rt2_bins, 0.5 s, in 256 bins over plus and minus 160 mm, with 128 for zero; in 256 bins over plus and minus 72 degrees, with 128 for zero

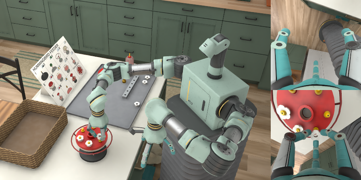R 541 -182 168, 0 0 -100, -86 51 0, 29, tips 0 -23 146, 19 12 147, -20 11 146. L 429 143 324, 0 0 -100, 0 -100 0, 142, tips 0 82 147, 71 -41 147, -71 -41 147. Base. Camera 921 884 1362, -37 -68 -63, -88 47 1

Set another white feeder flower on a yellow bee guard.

0 129 127 127 127 128 128 229 128 128 128 128 128 128 128 128 128 128 128 128 128 128 128 0 128 128 128 128 128 128 128 128 128 128 128 128
